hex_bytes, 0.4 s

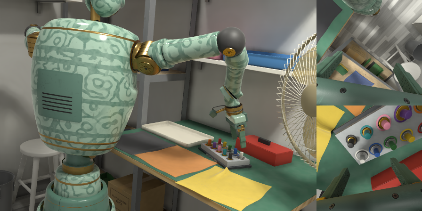R 363 417 1304, 28 96 6, -13 -2 99, 88. L -323 286 1632, 0 100 0, -95 0 33, 110. Base. Camera 519, 2 22 97, 100 -8 0

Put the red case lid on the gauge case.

538A139036E86FB53B332800800800800800800000800800800
